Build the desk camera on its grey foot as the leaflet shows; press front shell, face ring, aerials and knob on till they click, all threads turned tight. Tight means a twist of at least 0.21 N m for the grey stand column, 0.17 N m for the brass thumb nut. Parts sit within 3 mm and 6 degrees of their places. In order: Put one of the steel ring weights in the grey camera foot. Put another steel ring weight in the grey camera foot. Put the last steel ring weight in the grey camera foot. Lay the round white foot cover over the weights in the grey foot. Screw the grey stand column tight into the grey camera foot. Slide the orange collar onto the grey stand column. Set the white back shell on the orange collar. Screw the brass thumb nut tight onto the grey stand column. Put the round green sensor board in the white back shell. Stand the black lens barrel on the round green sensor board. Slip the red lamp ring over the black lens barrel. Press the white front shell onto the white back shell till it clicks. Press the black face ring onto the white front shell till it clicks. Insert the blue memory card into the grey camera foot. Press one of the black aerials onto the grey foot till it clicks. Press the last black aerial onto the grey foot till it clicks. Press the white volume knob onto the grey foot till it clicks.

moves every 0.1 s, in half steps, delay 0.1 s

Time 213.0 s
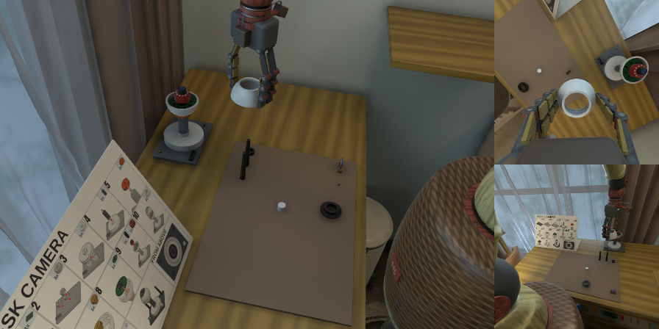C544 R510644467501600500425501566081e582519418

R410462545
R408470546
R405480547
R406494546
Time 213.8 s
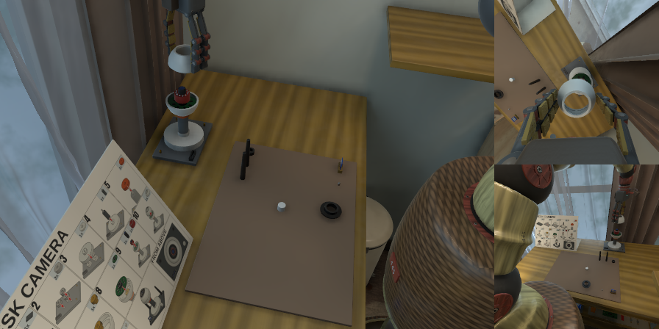C544 R473645485501600499424501565081e559544432

R502590499
R503580497
R503562497
R502542499
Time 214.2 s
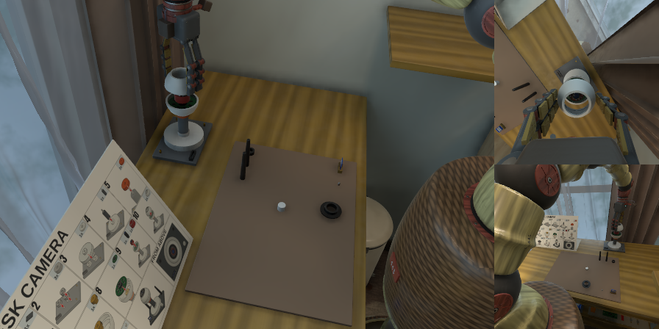C544 R473660485500600500424500565081e556552434

R502518499
hold
R503494497
hold
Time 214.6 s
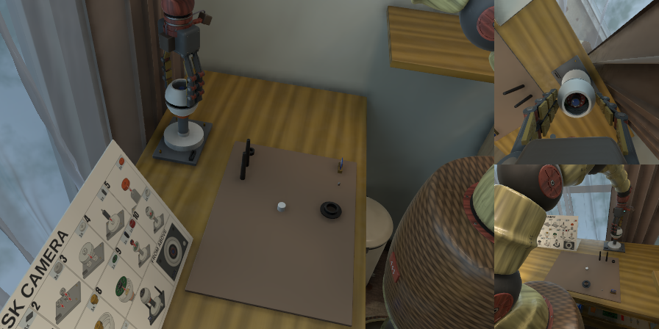C544 R473665486500600500424500565081e555553434

hold
hold
hold
R505500497
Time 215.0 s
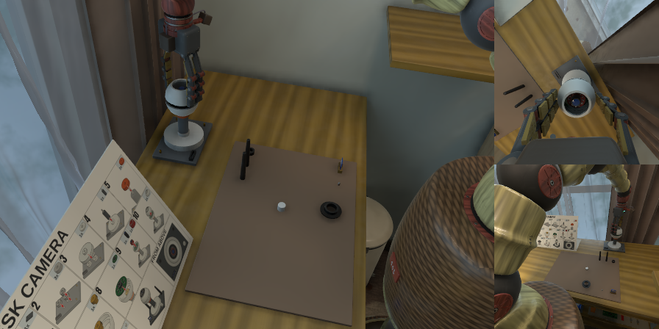C544 R473665486500600500424500565081e555553434

R505502497
R503506497
R502506499
R502506499
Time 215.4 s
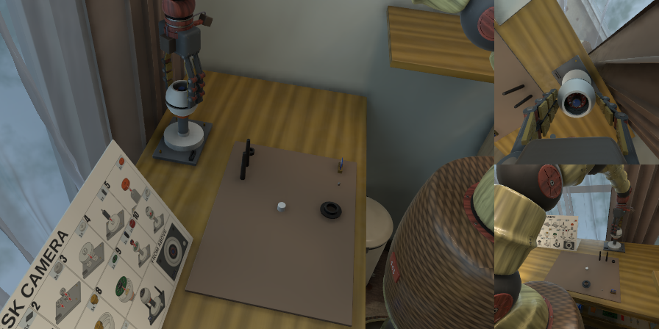C544 R473667485500600500424500565081e555554434

R502504499
R503504497
R503504497
hold
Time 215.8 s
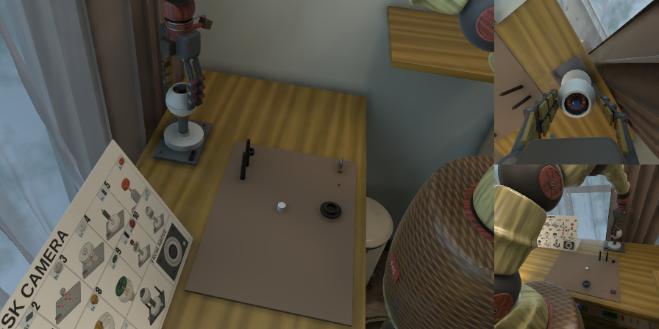C544 R473668486500600500424500565081e555554434

hold
R503512497
R506522495
R506532495
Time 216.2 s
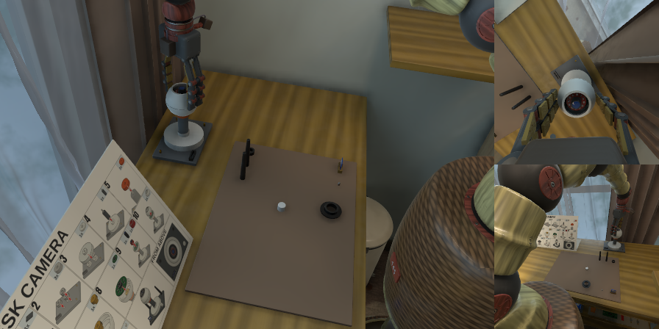C544 R473668486499600500424499565081e554555434

R508540494
hold
R508534494
R505512497
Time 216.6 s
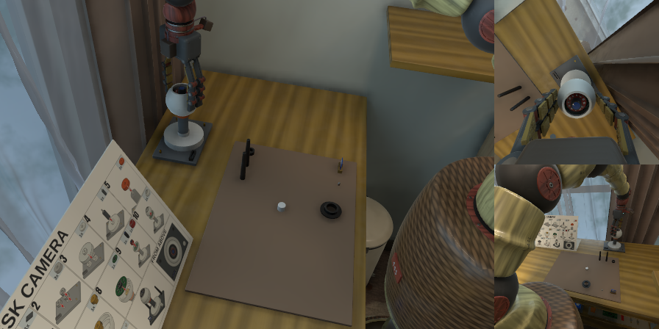C544 R473668486499600501424499565081e554556435

R502492499
R502488499
R502486499
hold
